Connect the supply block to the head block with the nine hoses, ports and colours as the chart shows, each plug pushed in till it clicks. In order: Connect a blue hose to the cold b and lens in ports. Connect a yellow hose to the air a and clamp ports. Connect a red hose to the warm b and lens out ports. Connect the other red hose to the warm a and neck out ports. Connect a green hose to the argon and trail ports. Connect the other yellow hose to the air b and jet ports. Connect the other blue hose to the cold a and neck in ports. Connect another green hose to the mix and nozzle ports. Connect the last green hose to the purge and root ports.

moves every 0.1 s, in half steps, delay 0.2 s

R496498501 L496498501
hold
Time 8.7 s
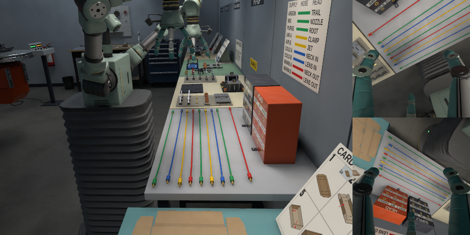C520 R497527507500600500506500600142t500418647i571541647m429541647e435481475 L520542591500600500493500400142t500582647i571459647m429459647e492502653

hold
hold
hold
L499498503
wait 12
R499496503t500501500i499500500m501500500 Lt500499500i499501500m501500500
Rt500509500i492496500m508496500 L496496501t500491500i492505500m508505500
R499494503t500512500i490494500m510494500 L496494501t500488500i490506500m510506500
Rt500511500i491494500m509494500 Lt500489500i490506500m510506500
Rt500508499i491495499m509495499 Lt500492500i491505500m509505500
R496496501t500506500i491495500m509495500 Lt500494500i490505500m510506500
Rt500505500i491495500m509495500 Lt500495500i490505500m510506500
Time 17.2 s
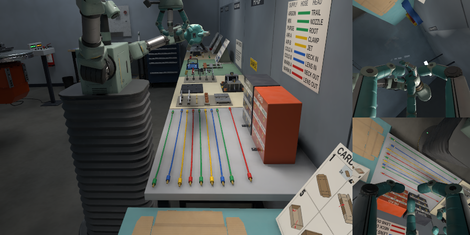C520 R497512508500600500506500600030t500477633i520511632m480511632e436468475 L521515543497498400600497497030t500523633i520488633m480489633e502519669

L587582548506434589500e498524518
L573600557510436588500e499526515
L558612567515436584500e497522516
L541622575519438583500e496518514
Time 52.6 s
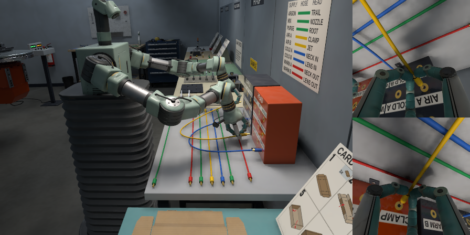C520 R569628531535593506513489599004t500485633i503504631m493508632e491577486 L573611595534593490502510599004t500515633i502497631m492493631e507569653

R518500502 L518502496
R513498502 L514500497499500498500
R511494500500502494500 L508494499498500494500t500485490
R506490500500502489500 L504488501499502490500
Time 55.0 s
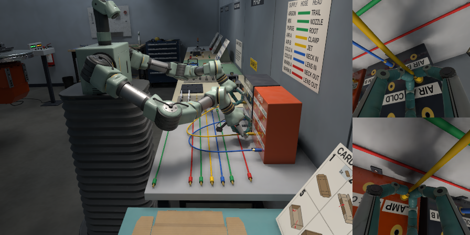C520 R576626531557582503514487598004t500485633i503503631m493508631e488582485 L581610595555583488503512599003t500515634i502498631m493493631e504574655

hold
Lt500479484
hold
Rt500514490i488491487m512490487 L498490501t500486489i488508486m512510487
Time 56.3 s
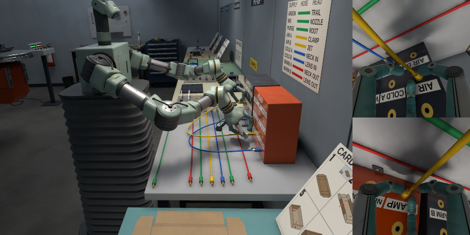C520 R576625531557582503513487598030t500476632i521512633m483511631e488581484 L580608595556582488504512599030t500524632i521488632m482489632e504574656

R435442485497508522500i499500500m499500501 L436448518505490520500m500501500
R420446467497516527500m502500500 L425456529504480524500
R417460445498528524500 L424478537504468522500
R416476426498538520500m502499499 L427496547504458518500
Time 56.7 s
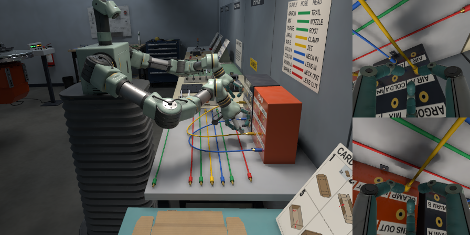C520 R570618530552585502516488598032t500477633i520512633m477512633e488578481 L574602597551586491500511599032t500523633i520488632m478488633e505569658

R421488414499546515500 L431512552503452514500m501500500
R423494408500550513500 L434520553504450511500
R424496406500552511500m501500500 L436522554501450510500
R424496406499552509500 L436522554503450508500
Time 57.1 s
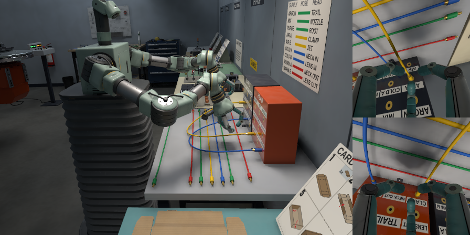C520 R557614519543590492535492593031t500477633i520512633m479511633e486573473 L563601604544590501479509597031t500523633i520488632m480488633e505564663

R424496406499552509500 L436522554501448508500
R427496407499552509500 L436522554501448508500
R427498407501552508500 L438522554501448508500
R427500407501552508500 L436524554501448508500
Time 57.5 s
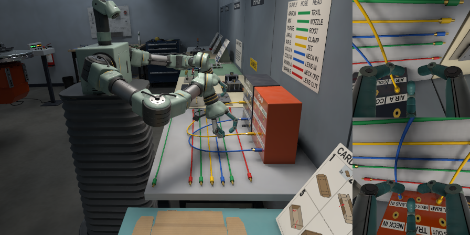C520 R546614504535592482559493581030t500477633i520512633m480512633e480569464 L554605612538592513455507589031t500523633i520488632m480488633e504561668

R426502405501552508500 L437522556500448506500e488486527
R426504405500552506500 L437522556498448507500
R426504405502552506500 L437522556498448507500
R424506406502552506500 L437522556498448507500
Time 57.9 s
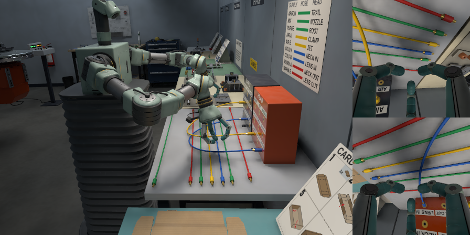C520 R536615490526593474578496562030t500477633i520512633m480512633e473565456 L545609620530593522433504574031t500523633i520488632m480488633e502557672

R424506406504552505500 L437522556498450507500
R424506406504550505500 L437524556498450505500
R426506405504550505500 L437524556496450506500
R427506407504550505500 L439522556496450506500
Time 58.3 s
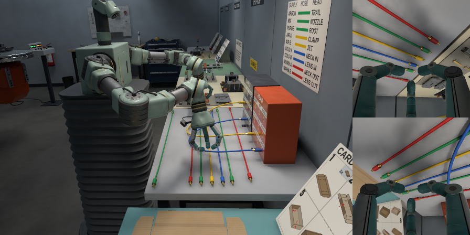C520 R524616476516594470592497539030t500477633i520512633m480512633e464561448 L535612628521594528416503554031t500523633i520488632m480488633e500555678

R434506415504546505500 L442520552498454505500
R440506426503542503500 L448518546498458505500
R451504441501532504500 L460514536499468503500
R463502456501524502500 L470510528499476503500
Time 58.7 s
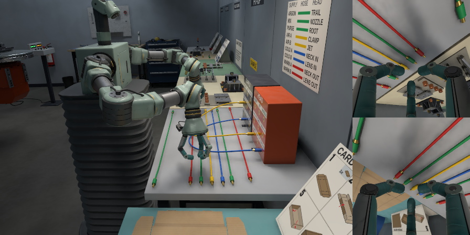C520 R514617462506595469599499515030t500477633i520512633m480512633e453558441 L526616636511595530405501531031t500523633i520488632m480488633e496553684

R478500474501514502500
L489502510499492503500
R494498496
R497498499500502500500
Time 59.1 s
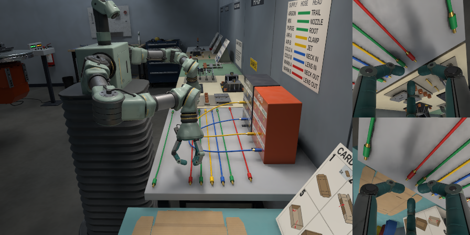C520 R508618455501595469600500503030t500477633i520512633m480512633e447556438 L522618640506595530402500519031t500523633i520488632m480488633e493553688

hold
R498496501
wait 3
R499496503 L499498503
hold
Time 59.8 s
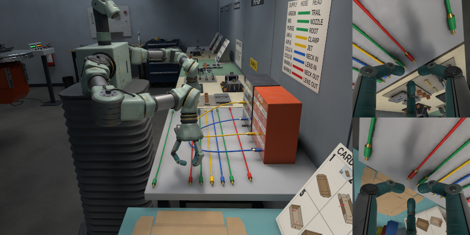C520 R508618454500595469600500502030t500477633i520512633m480512633e447556438 L521618641505595530402500518031t500523633i520488632m480488633e493553688

hold
R500512506 L499514496
R502528512500498500500 L499532490501500497500e505534485
R502554516 L498558484
R502572518 L500574481
R501574515 L500574487
R499564509t500504500i496498500m504498500 L499564492500498500500t500496500i497502500m504502500
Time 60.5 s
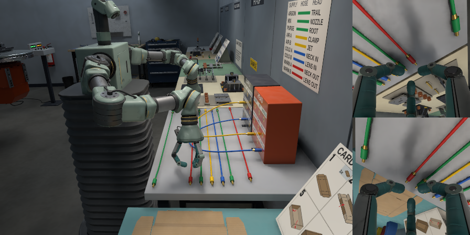C520 R509621456500595469600500502030t500477633i520512633m480512633e448558439 L522622640506595530402500518031t500523633i520488632m480488633e493556687

R498546505t500512500i490494500m510494500 L497546497t500488500i490506500m510506500
R496532501t500505500i496497500m504497500 L496532499t500495500i496502500m504503500
R497520503t500503500i495497500m505497500 L496520501t500496500i496502500m505503500
R499514503t500496500i495497500m501499500 L498514501t500501500i496502500m501501500
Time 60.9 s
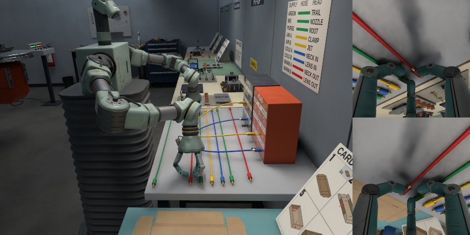C520 R509632457500595469600500502023t500481633i517510633m483510633e449563440 L522632638505595531401500517024t500519633i518490632m483490633e493563684

R498510501 L499512503t500502500m500501500
Rt500498500
Rt500505498i497498497m506496496 Li498502501
Rt500506498i497498497m507496496 L496510508503500501500i498502502
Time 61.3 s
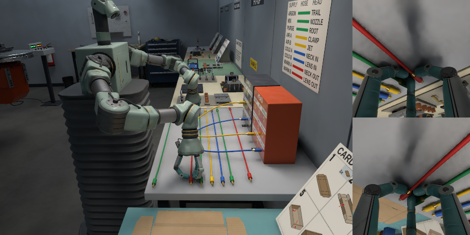C520 R509634458501595470600500502014t500481633i510506632m487508633e449564441 L522634637506595530401501517015t500517633i511493632m487492633e493565684

Rt500506497i497497497m507496496 Li498502502
Rt500506497i497497498m506495496 Li498502502
Rt500507497m506494496 Li498502501
Ri497497498m506494496 Li498503501
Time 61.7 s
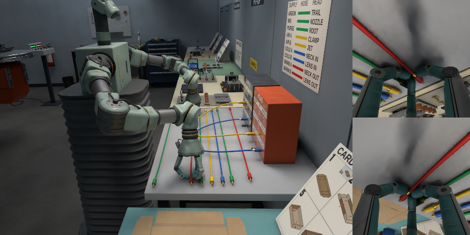C520 R509635458501595470600499502008t500483632i506505629m491508631e449564441 L522634637506595529402501517013t500518633i508494632m486492633e493565684

Rt500508496i496496497m506493495 Li498503501
Ri495496497m507493494 Li498503501
Rt500509495i494495496m508492493 Lt500498499i501501500m502500499
Lt500491496i494505494m510505493
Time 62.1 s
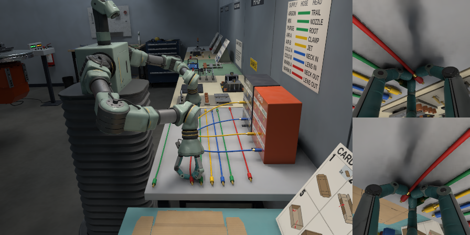C520 R509635457501595470600499502007t500484632i506505629m493508631e449564441 L522635637506595529401501517011t500519633i504496632m486492633e493565684

Rt500510494i492494494m509491492 Lt500485491i487509486m518510486
Lt500482488i482512481m521513481
R496502499496500501500t500511493i491494493m510490491 L496504506
R496494501492500503500i490493492m511490490 L498496505507500502500t500483488
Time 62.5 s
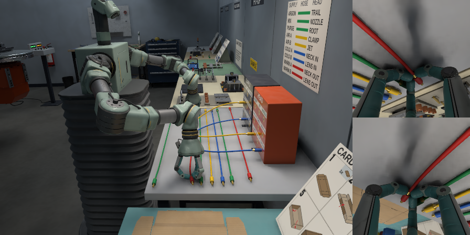C520 R509635458501595470600499502006t500485633i506504629m493508631e449564441 L522635637506595529401501517006t500516632i503496630m491493631e493565684

R497484503488500502500t500512493 L497486503511500500500
R498470505482498502500t500513492i489493491m512489489 L496470499519500500500i482513481m518513483
R498456507479498501500i488492490 L497458497521500499500t500483488i481513481
R498452507479500501500t500514491i487492489m513488488e527496512 L496452495521500499500
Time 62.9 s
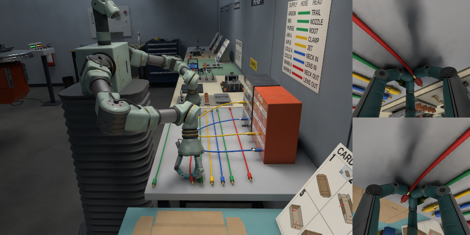C520 R509634458501595468600500502005t500485633i506504630m494508631e450564441 L522634637506595531401501517004t500515632i503497630m492493630e494565683

R498458507482500502500 L496458495518500498500t500485491i484511486m515511487
R498470505 L497472497513500500500t500487492i486510488m513510489
Li486510487
Lt500486491i485510487m514511488
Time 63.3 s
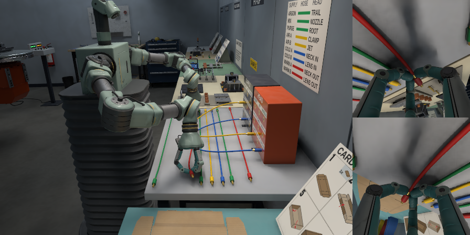C520 R509628458500591459600501503005t500485633i505504630m495508631e452563442 L522629637507591541401500517004t500515632i503497631m493493631e498559679

Li485510486
R499496503
Lm514511487
hold
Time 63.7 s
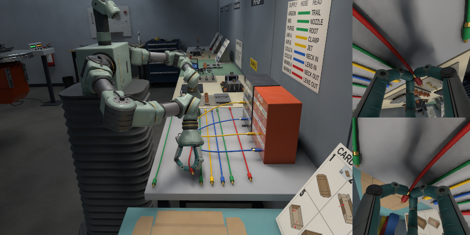C520 R509626458500590456600502503005t500485633i505504630m495508631e454562442 L522627636506590543401499517003t500515633i503497632m493493632e500557677

hold
R498498501
R496498501
hold
R496498501
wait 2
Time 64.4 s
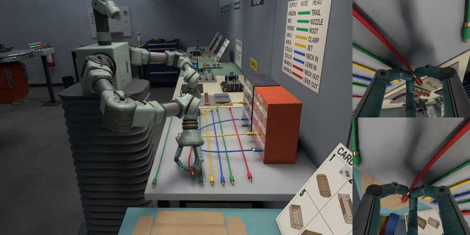C520 R509627458500590456600502503005t500485633i505504630m495508631e454562442 L522627636506590544401499517003t500515633i503497632m493493632e500557677

R493484505499506498500 L490484501499494498500
R483468506499512498500 L478468499499490498500
R459452510501516497500 L453452500499484498500e503458508
R433444513501516497500 L428446500497484499500e500452511
R410448517501508497500 L406448499497492499500e496456514
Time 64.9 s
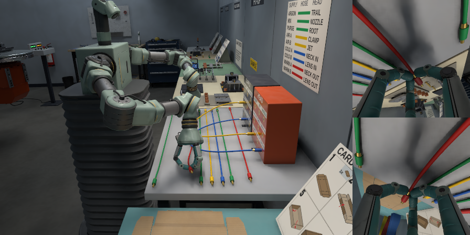C520 R508625459499590456600501500005t500485633i505504630m495508631e454562442 L520625636506590543401499514003t500515633i502497632m493493632e500555677

R407456518501496497500t500515490i486491488m513487487 L404456498497504499500
R450464520500478500500t500517488i484490485m515486485 L448464491500522500500t500484489i483511484m516512485
R509470518498464501500t500519487i482489483m517485483 L504470482502536499500t500482487i481512481m518513482
R560472519496454501500t500516490i486491488m513487487 L556472474504546501500t500484489i483511484m516512485
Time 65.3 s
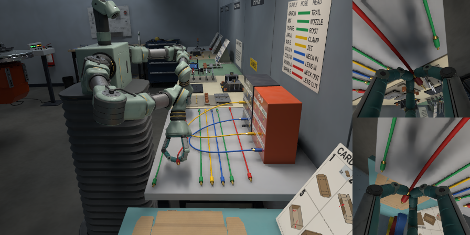C520 R496618461499590457600499496004t500485633i505504630m495508631e448556438 L508618636505590542401501511003t500515633i502497632m493493632e500548679

R588474520496448499500t500515490i487492488m512488488 L584474468504552501500t500485490i485510486m514511487
R595474524496446499500i486492488m513488488 L592476465504554499500e511522477
R593472529497444497500m513488487 L588474462503556497500e509528482
R589472536498444494500 L582474456501556496500e507538483
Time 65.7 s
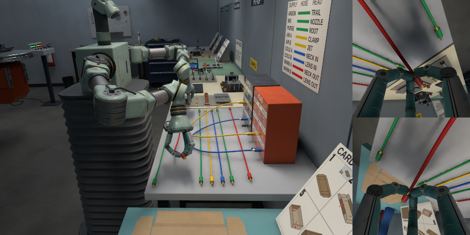C520 R504614464509590457598500519004t500485634i505504631m495508631e449556439 L515614632515590542406500533003t500515633i502497632m493493632e501546676

R584472545500444494500 L577474449500556494500e508540476
R581476554502444493500 L570476439497554492500e508548474
R575478562504446492500 L564480430495554493500
R570480571505446490500 L559480420493554492500
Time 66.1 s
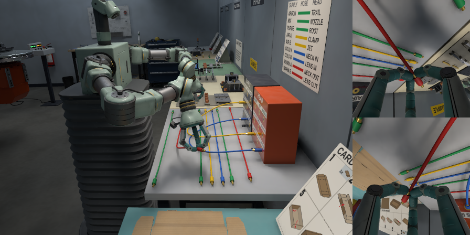C520 R518610469522589460589498546004t500485634i505504631m495508631e455558442 L528610625527589536419501558003t500515633i502497632m493493632e503550673

R565480581507446489500 L552482414490554491500t500484489i484511484m515511485
R560480587509446488500 L548482407488554489500
R559482594511446488500 L544484404486554490500m515511486
R561482599513448489500 L545490395487554492500t500485490i485510486m514511487e501578444
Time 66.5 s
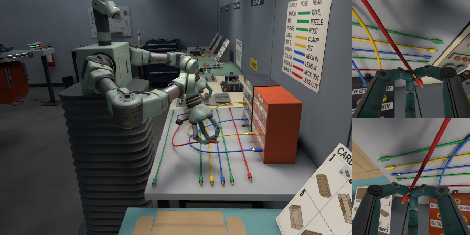C520 R529608479536589471573493568004t500485634i505504631m495508631e459561445 L538608613539589524438506578003t500515633i502497632m493493632e504557669

R565484604514448493500 L550500389485552495500e499582439
R572486613516450497500 L553514379484552497500t500484488i483511483m516512484
R578488619517452500500 L557526374484550502500t500482487i481512480m518513482
R580490624518458504500 L560540370483546506500t500480486i479513478m520514480
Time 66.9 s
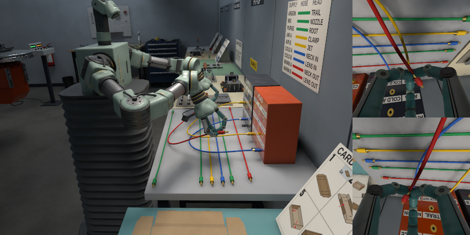C520 R539606494545588488551486585004t500485634i505504631m495508631e465565449 L546607596546589506462514591003t500515633i502497632m493493632e505567662

R580492624519460506500 L561548368484544508500
R580494624520464508500 L562554370484540510500
R579496621518466509500 L559558373484540510500t500481485
R575508605515472507500 L557560386486534509500i479514477m520515479
